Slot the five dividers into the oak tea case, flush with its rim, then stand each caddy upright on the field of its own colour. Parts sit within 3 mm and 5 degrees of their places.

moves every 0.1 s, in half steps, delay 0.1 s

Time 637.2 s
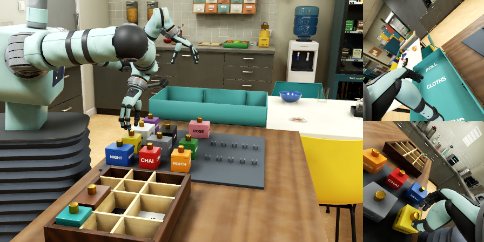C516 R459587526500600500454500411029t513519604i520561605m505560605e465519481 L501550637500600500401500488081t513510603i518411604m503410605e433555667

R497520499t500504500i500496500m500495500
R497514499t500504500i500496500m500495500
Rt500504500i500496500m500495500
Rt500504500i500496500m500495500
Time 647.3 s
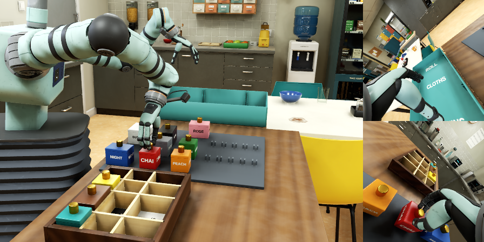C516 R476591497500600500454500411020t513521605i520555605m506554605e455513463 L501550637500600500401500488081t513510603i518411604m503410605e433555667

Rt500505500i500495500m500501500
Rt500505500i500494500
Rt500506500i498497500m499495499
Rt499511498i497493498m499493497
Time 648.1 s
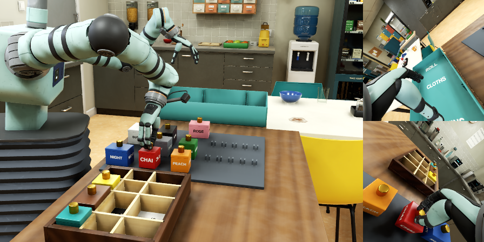C516 R476591497500600500454500411010t511527605i519550606m504550605e455513463 L501550637500600500401500488081t513510603i518411604m503410605e433555667

Rt501512497
hold
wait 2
R496472497
R494442492
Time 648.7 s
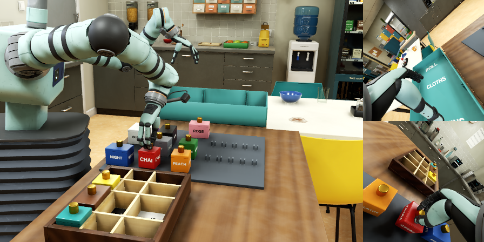C516 R476591497500600500454500411010t511527605i519550606m503550605e455513463 L501550637500600500401500488081t513510603i518411604m503410605e433555667

R484424470
R471422443
R458442416
R453468399498502501500
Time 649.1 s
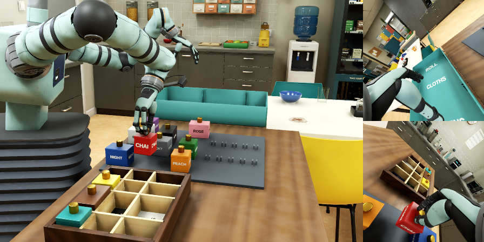C516 R473577491501600500454501411010t511527606i519550606m503550605e447504456 L501550637500600500401500488081t513510603i518411604m503410605e433554667

R455488399
R459498411499502503500
R465500430
R474502448
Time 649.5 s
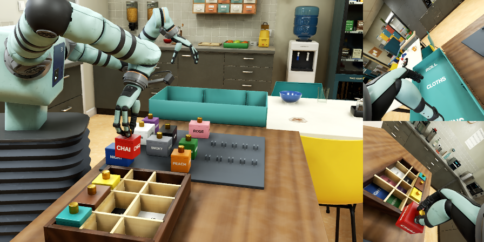C516 R463573470500600501453501412010t512527606i519550606m503550605e428502442 L501550637500600500401500488081t513510603i518411604m503410605e433555667

R481502465
R486502475
R491504485
R493504490
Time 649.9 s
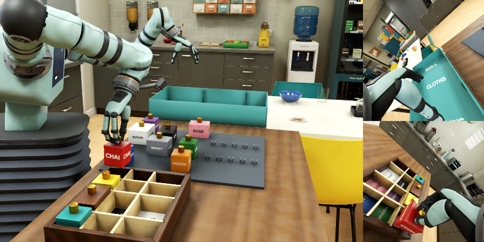C516 R459574461500600501452500412010t512527606i519550606m503550605e419504437 L501550637500600500401500488081t513510603i518411604m503410605e433555667

R496504495
R497502499
hold
hold
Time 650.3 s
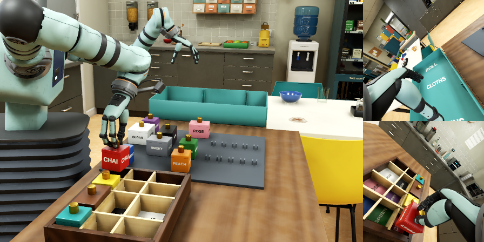C516 R459576459499600500452500412010t512527606i519550606m503550605e418505436 L501550637500600500401500488081t513510603i518411604m503410605e433555667

hold
R496502500502490495500
R496508500504482494500
R496512500503488496500
R496516500
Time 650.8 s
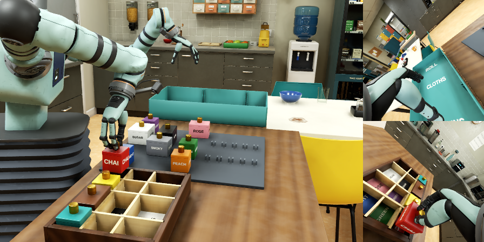C516 R459577459502600502459502409010t512527606i519550606m503550605e416505435 L501550637500600500401500488081t513510603i518411604m503410605e433555667

R498522501
R500524500
R498524501
R496524502
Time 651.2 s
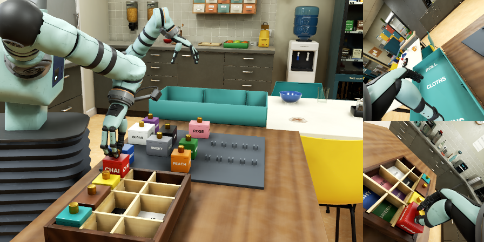C516 R459583459502600502460503408010t512527606i519550606m503550605e418506436 L501550637500600500401500488081t513510603i518411604m503410605e433555666

R496522502
R496518502
R498514501
R498508501
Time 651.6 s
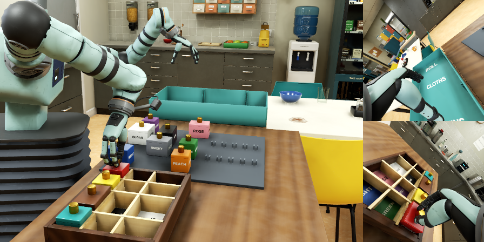C516 R459588459502600502460503408010t512527606i519550606m503550605e421507436 L501550637500600500401500488081t513510603i518411604m503410605e433555667

R498502501
hold
hold
hold
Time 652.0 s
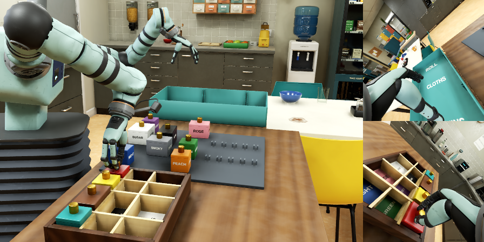C516 R459590459502600502460503408010t512527606i519550606m503550605e422508437 L501550637500600500401500488081t513510603i518411604m503410605e433555667

R498498501t501506499i500497499m500497499
Rt501500500i500500501m500499500
R498496501t500499500i500501500m500501500
R498492501t500498500i499502500m500502500
R498474501i499502499m500502499
R503454505t500498500i500503500m500503500
R528454527t500493499i500508499m500509500
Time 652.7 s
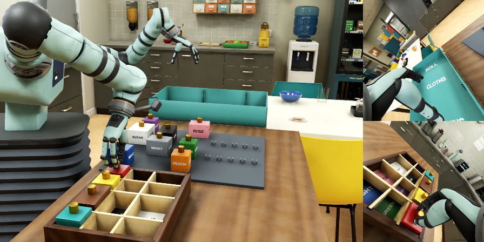C516 R459587459502600502460503408015t512525606i518552606m503552605e420507436 L501550637500600500401500488081t513510603i518411604m503410605e433555667

R559466550500502500500t501489499i501512500m501514501
R579480565499504503500t501491499i501510499m502511500
R587490572499506503500m502504500e603490574
R587494574498506501500t500499500i501501500
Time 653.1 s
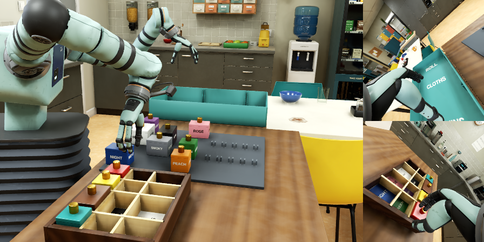C516 R470580468502600502459502409035t512516605i519563606m504564605e432504443 L501550637500600500401500488081t513510603i518411604m503410605e433555666

R582496572m501499500
R569500563500504500500
R559502550
R546504538499502498500
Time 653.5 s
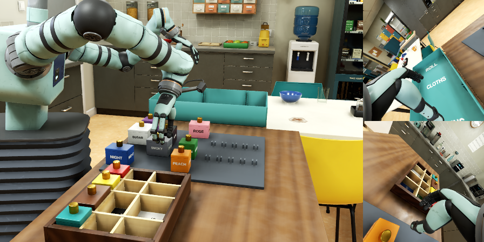C516 R489580484500600501455500411037t512514605i520564606m505564605e450505460 L501550637500600500401500488081t513510603i518411604m503410605e433554667

R533504529
R522504518
R514504511500500500500
R508506507
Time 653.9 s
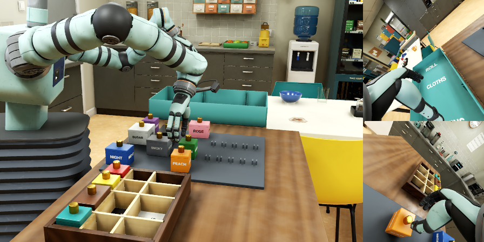C516 R497582491500600500454500411037t512515605i520564606m505564605e457507469 L501550637500600500401500488081t513510603i518411604m503410605e433554667

R504506505
R501504502
R497502499
hold
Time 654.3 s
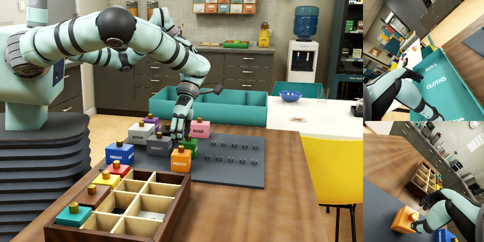C516 R499584492499600500454500411037t512515605i520564606m505564605e458508471 L501550637500600500401500488081t513510603i518411604m503410605e433554667

R497498499
hold
hold
R496506502t500504499i500496499m500497500
R495516503t500506499i500493499m500495500
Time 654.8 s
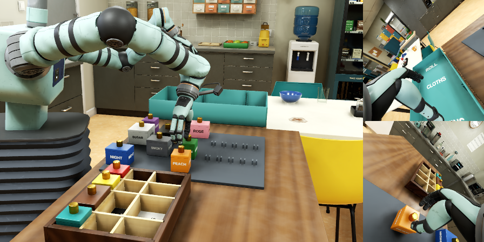C516 R499584492500600500454500411037t512515605i520564606m505564605e458509471 L501550637500600500401500488081t513510603i518411604m503410605e433554667

R496522502t500506500i500494500
R498526501i500496500m500495500
R497522499t500503500i500496500m500495500
R496512500t500504500i500495500m500495500
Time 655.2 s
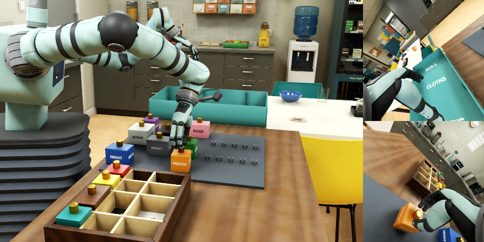C516 R498589492500600500454500411025t512520605i520557605m505559605e460512471 L501550637500600500401500488081t513510603i518411604m503410605e433554667

R498504501t500505500i500495500m500495500
Ri500495500m500495500
Rt500505500i500495500m500495500
Rt500505500i500495500m500495500
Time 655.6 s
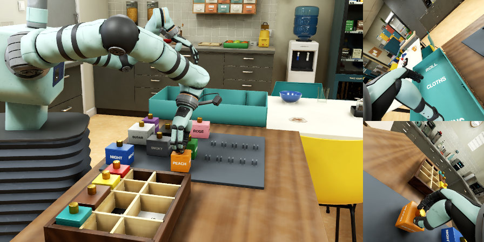C516 R498591492500600500454500411015t513525605i520552605m505553605e460513472 L501550637500600500401500488081t513510603i518411604m503410605e433554667

Rt500506500i498497500m499496501
Rt500512497i498493498m499493497
Rt499513496
hold
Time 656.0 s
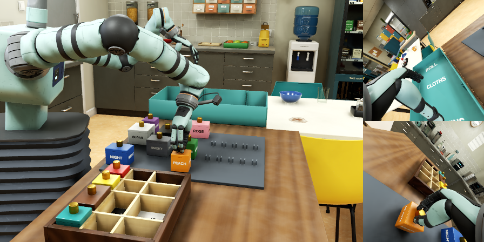C516 R498591492500600500454500411011t512526605i519550606m505551607e460513471 L501550637500600500401500488081t513510603i518411604m503410605e433554667

hold
R496498500t500512497
hold
hold
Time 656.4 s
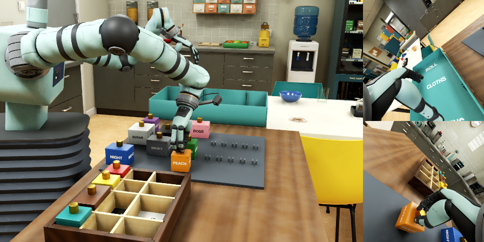C516 R498591492500600500454500411010t512527605i519550606m504551606e460513471 L501550637500600500401500488081t513510603i518411604m503410605e433554667

hold
hold
R496472495
R491444486500502500500
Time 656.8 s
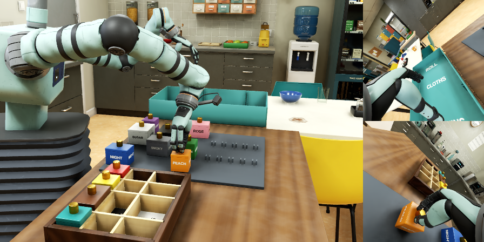C516 R498591492499600500454500411010t512527605i519549606m504551606e460513471 L501550637500600500401500488081t513510603i518411604m503410605e433554667

R480434461
R467436429
R460448409
R456464397500502500500
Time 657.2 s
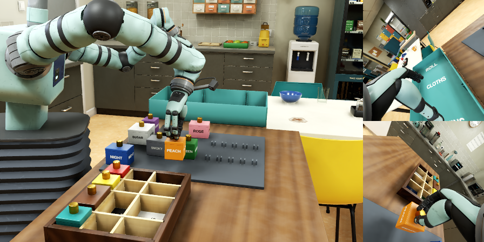C516 R494577481500600500453500412010t511527605i519549606m504551606e453504463 L501550637500600500401500488081t513510603i518411604m503410605e433554667

R454478391
R453486390498502501500
R450490389
R449492387498502501500
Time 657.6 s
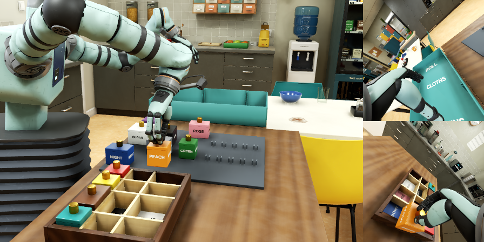C516 R484573457500600501452501412010t511527605i519549606m504551606e436501448 L501550637500600500401500488081t513510603i518411604m503410605e433555667

R449496387498502501500
R450498389498502501500
R452498392
R454498398496502502500
